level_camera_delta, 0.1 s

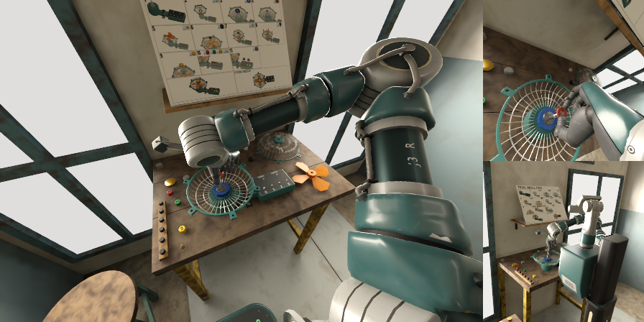R -68 356 338, 0 100 -1, 16 1 99, 9, tips 18 30 107, 18 62 108, 6 45 62, -10 43 56, -22 41 51. Base. Head -21 43. Camera 498, -1 66 75, 100 2 0

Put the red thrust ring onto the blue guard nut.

R498503498500500500491t500505497i501493497m500499501r500500500l501499501 B500500500
